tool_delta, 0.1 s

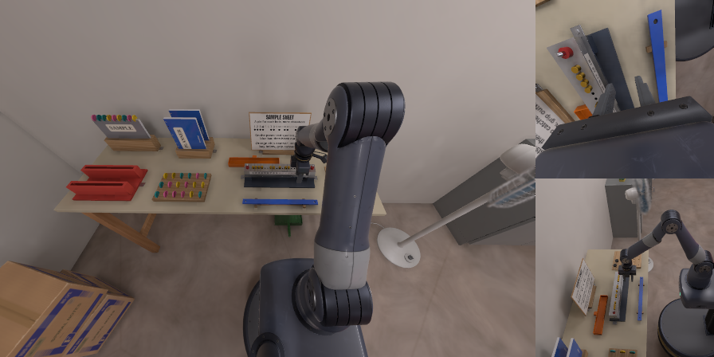R 138 621 497, 0 100 0, -1 0 -100, 38. Base. Head 0 52. Camera 723, 0 79 62, 100 0 0

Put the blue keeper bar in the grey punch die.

R464536514500500500500 B500500500 E499500
